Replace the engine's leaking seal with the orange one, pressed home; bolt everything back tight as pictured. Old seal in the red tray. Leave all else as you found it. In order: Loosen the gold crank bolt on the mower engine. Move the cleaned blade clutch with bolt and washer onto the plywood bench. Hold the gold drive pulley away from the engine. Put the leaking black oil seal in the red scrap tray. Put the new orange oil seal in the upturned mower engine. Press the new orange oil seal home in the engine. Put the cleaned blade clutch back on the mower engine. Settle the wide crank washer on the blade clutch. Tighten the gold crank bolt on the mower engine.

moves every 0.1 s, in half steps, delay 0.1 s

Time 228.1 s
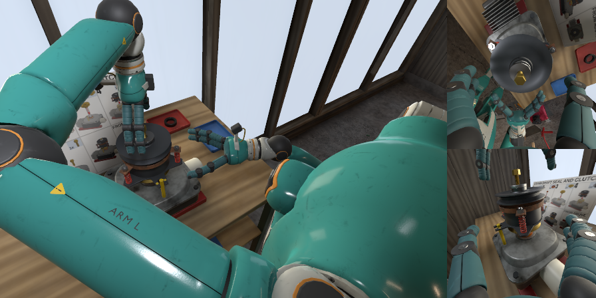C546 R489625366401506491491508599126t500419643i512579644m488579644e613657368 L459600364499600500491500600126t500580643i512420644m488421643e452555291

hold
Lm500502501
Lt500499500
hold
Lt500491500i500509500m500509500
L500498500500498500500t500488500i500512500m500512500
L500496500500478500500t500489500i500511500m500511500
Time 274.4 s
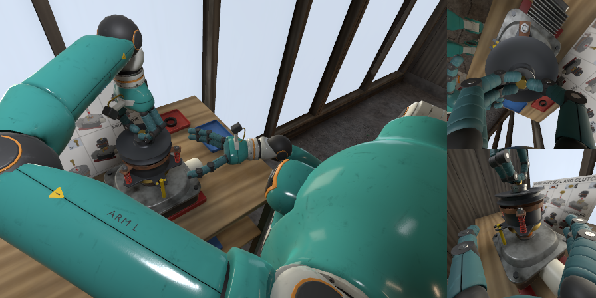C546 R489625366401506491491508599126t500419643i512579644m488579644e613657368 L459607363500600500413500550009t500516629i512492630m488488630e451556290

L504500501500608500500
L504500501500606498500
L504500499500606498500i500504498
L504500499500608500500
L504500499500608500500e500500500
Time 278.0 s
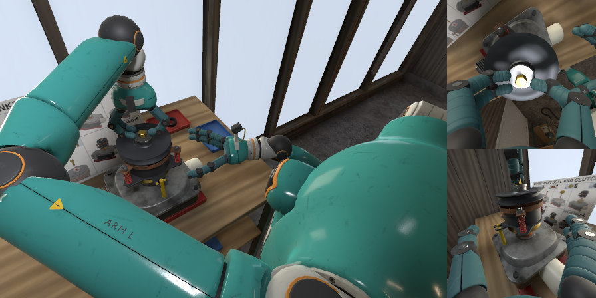C546 R489625366401506491491508599126t500419643i512579644m488579644e613657368 L459607363500600500598500518027t500522629i512478630m488479630e450562290

L500500500498392501500
L500500500498392501500
L500500500500394500500
L500500500500394500500e501486496
L500500500500392502500
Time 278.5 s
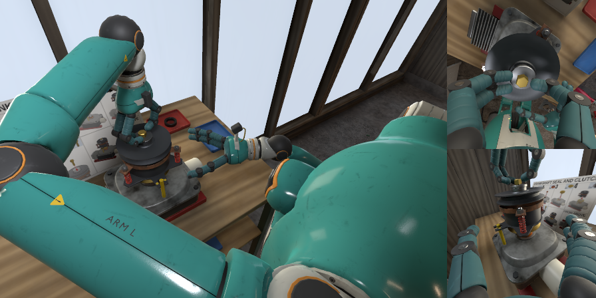C546 R489625366401506491491508599126t500419643i512579644m488579644e613657368 L459607363500600500537500593026t500522629i512479630m488479630e450560290

L500500500500392502500
L500500500500394500500
L500500500500394500500
L500500500500394500500
L500500500498394500500
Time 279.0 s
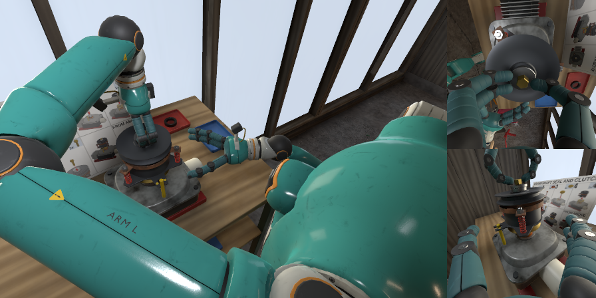C546 R489625366401506491491508599126t500419643i512579644m488579644e613657368 L459607363500600500442500581026t500522629i512479630m488479630e451557290

L500498500498392501500
L500498500500392502500
L500500500500394500500
L498502500500394500500
L500500500500400502500e504484499
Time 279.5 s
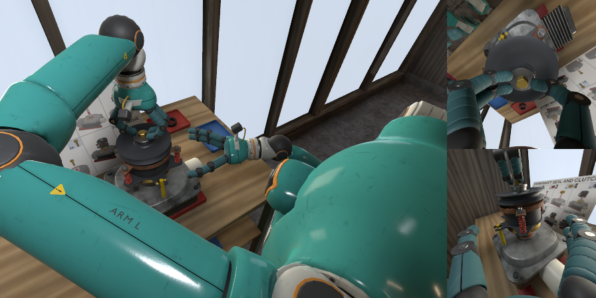C546 R489625366401506491491508599126t500419643i512579644m488579644e613657368 L459607363500600500400500494026t500522629i512479630m488479630e451555290

L500500500500438500500
L500500500500478500500
hold
hold
Lt500497500i500504500m500504500
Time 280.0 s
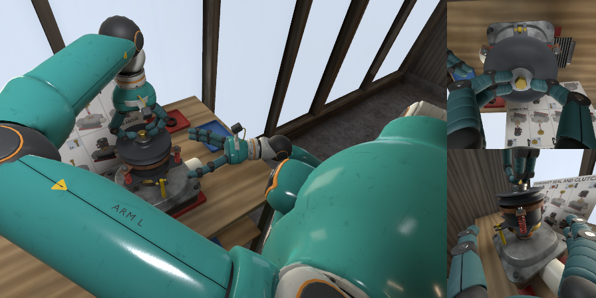C546 R489625366401506491491508599126t500419643i512579644m488579644e613657368 L459607363500600500414500448026t500522629i512479630m488479630e452553289

L502498500500502500500t500496500i500505500m500505500
Lt500496500i500505500m500505500
L500500500500504500500t500497500i500505500m500505500
Lt500497500i500505500m500505500
L500500500500502500500t500497500i500505500m500505500
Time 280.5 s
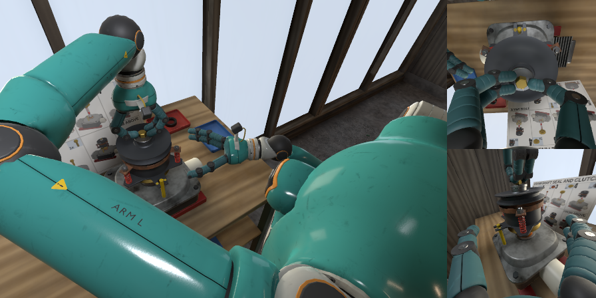C546 R489625366401506491491508599126t500419643i512579644m488579644e613657368 L459607363500600500413500450015t500518629i512485630m488485630e452553289

L500500500500502500500t500501500i500505500m500505500
Li500505500m500499500
L500500500500502500500i500505500m500499500
L498500500500510500500i500505500
L498500500500546500500t500497499i500501499m500503499
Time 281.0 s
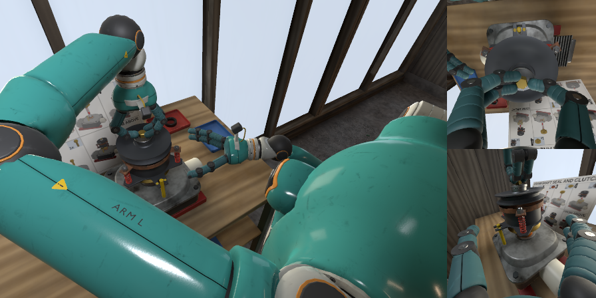C546 R489625366401506491491508599126t500419643i512579644m488579644e613657368 L459607363500600500412500453012t500518629i512491631m488487631e452553289

L498502500500584498500t500494498i500503498m500505498
L498502500500602498500t500492497i500505496m500507497
L500500500500604500500t500492496i500507496m500507497
L500500502500606500500t500492495i500507495m500507496
L501502502500606498500t500491495i500508495m500509496
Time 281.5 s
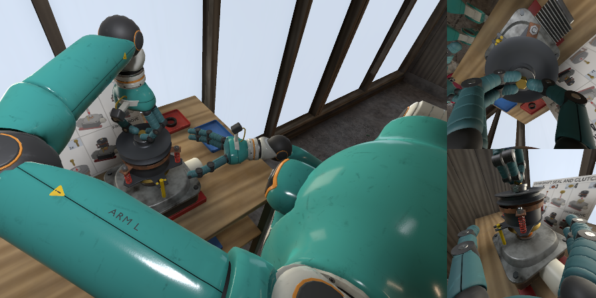C546 R489625366401506491491508599126t500419643i512579644m488579644e613657368 L459607363500600500405500531009t500516629i512491631m488488631e451556290

L502502500500606498500
L502500500500606500500
L504500501500606500500
L504502501500606498500
L504502501500606498500
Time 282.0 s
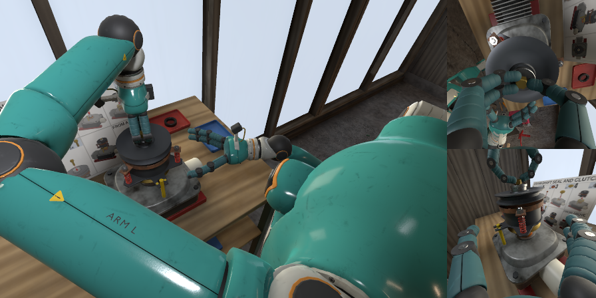C546 R489625366401506491491508599126t500419643i512579644m488579644e613657368 L458607363500600500474500597009t500516629i512492631m488488631e451559290

L504502499500606498500
L506502500500606500500
L507502498500606500500
L505502497500606498500e499502498
L505502497500606498500
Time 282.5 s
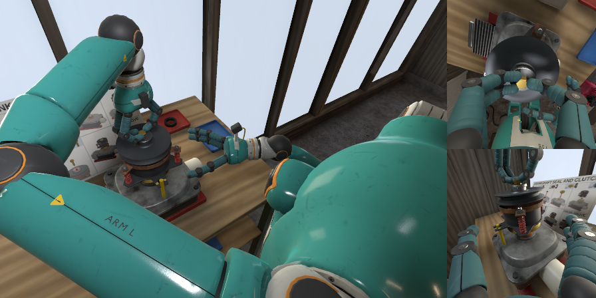C546 R489625366401506491491508599126t500419643i512579644m488579644e613657368 L458607364500600500567500574009t500516629i512492631m488488631e450561291

L505502495500606498500
L505502495500606498500
L505502495500606500500
L503502495500606500500
L503502495500606498500
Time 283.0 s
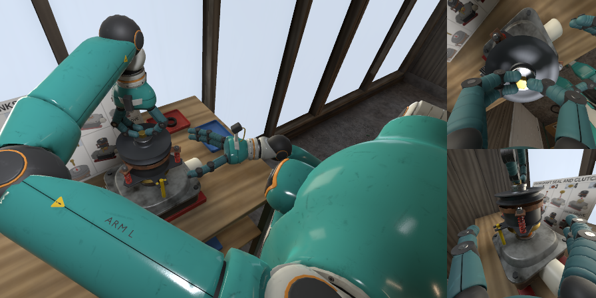C546 R489625366401506491491508599126t500419643i512579644m488579644e613657368 L459607364499600500599501485009t500516629i512492631m488488631e450562291

L501502494500606498500
L501502494500606500500
L500502494500606500500
L500502494498604500500
L500502494498598500500
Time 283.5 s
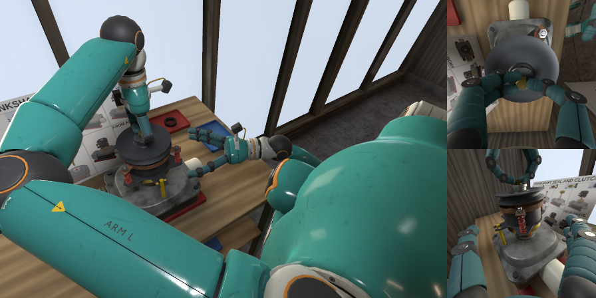C546 R489625366401506491491508599126t500419643i512579644m488579644e613657368 L459607364500600501541501409009t500516629i512492631m488488631e450564291

L499502496500562498500
hold
L497500495498502500500i500507496m500509495
hold
hold
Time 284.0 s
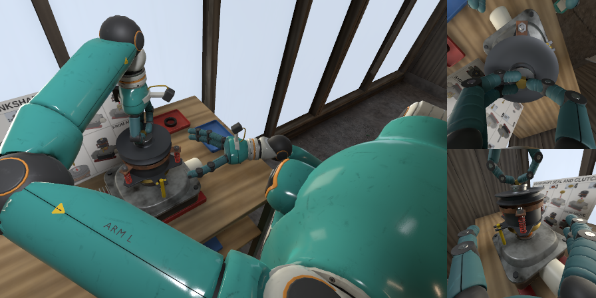C546 R489625366401506491491508599126t500419643i512579644m488579644e613657368 L459607364500600500505500400009t500516629i512491631m488488631e450565291

L500500500500500500500
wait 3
L499500498500498500500t500492496i500506497m500508496
L497502495500496500500t500497498i500503499m500504498
Lt500501500i500499500m500499500
L497502497498490500500t500502500i500498500m500498500
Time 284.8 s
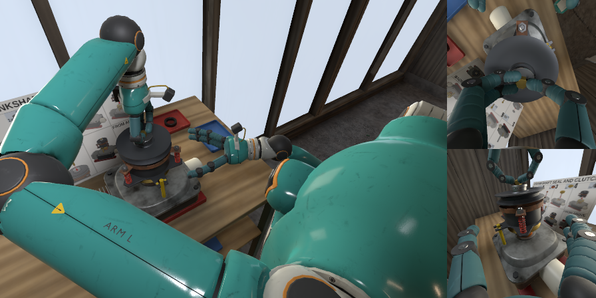C546 R489625366401506491491508599126t500419643i512579644m488579644e613657368 L459607364500600501506501400009t500516629i512491631m488488631e450565291

L499502498498454500500t500504500i500497500m500497500
L499500498500416500500t500505500i500496500m500496500
L500500500500400502500t500506500i500488499m500492499
L500500500500398502500t500503500i500488498m500494499
L500500500500396500500t500501500i500490498
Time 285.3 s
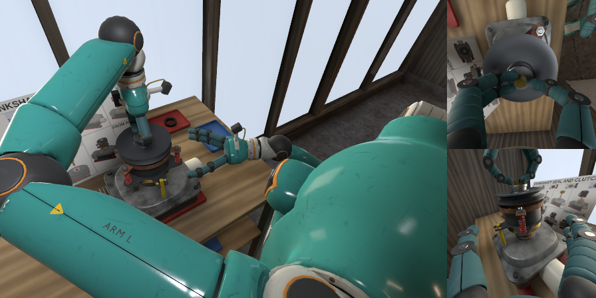C546 R489625366401506491491508599126t500419643i512579644m488579644e613657368 L459607363500600500555500416020t500521629i512485631m488483631e450565291

L500500500500396500500i500497500m500499500
L500500500500396500500i500501501
L500500500500396500500
L500500500500396500500
L500500500498396501500i500501500
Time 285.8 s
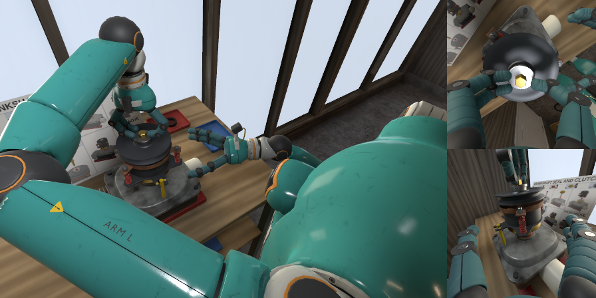C546 R489625366401506491491508599126t500419643i512579644m488579644e613657368 L459608363500600500600500499027t500522629i512478631m488479630e450564290

L500500500498398501500
L500500500500398500500
L500500500500396500500e501488496
L500500500500396502500
L500500500500396502500
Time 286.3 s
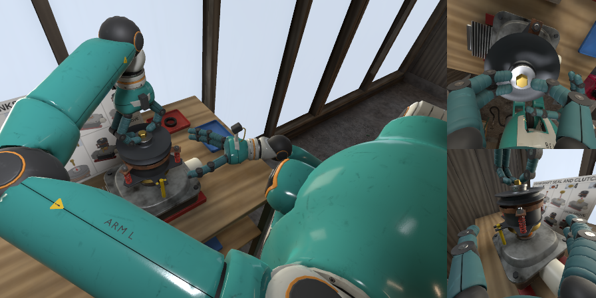C546 R489625366401506491491508599126t500419643i512579644m488579644e613657368 L459608363500600500558500582027t500522629i512479631m488479631e450562290

L500500500500404500500
L500498500500440500500
L500500500500478500500
hold
hold
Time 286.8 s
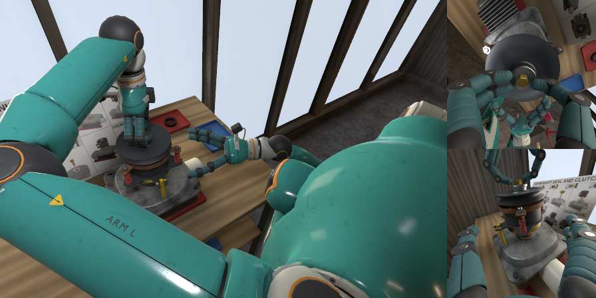C546 R489625366401506491491508599126t500419643i512579644m488579644e613657368 L459607363500600500495500600027t500522629i512479631m488479631e450560290

hold
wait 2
L500500502500480500500
L498498501500460500500
L498498501500452500500
L498498501500456500500
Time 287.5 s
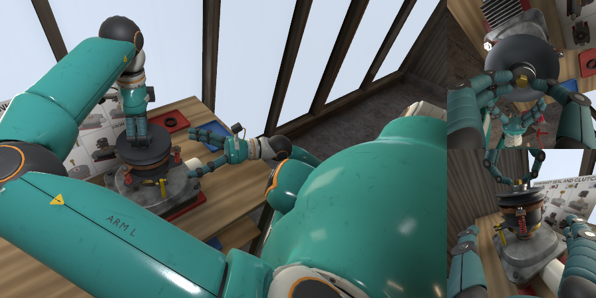C546 R489625366401506491491508599126t500419643i512579644m488579644e613657368 L459607363500600500481500598027t500522629i512479631m488479631e450560290

L498498501500472500500
hold
L500500500
hold
Lt500496500i500504500m500504500
Lt500495500i500505500m500505500
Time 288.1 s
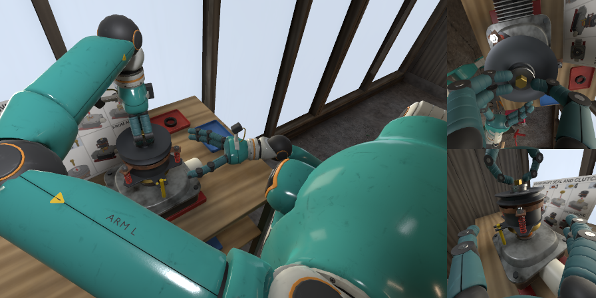C546 R489625366401506491491508599126t500419643i512579644m488579644e613657368 L458607364500600500460500592027t500522629i512479631m488479631e450559290

L500500500500502500500i500505500m500505500
Lt500497500i500505500m500505500
L500500500500502500500t500498500i500505500m500505500
L500500500500504500500t500497500i500505500m500505500
Lt500497500i500505500m500505500
